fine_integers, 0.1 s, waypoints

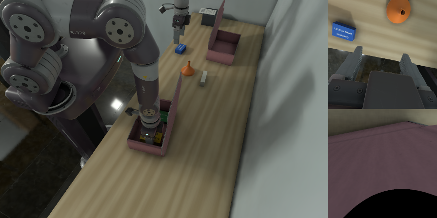R 333 -112 35, -1 0 -100, 2 -100 0, 50. L 325 409 178, 0 -1 -100, -10 -99 1, 77. Base. Camera 470 -452 714, -15 58 -80, 97 26 0
33318,-11203,3488,31392,245,-88,4981,32532,40853,17837,31298,-1613,82,7706,0,0,0

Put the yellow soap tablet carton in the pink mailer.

33296,-11270,2540,31406,100,-16,4704,32286,43920,16972,31422,-1405,88,8106,-51,-26,0
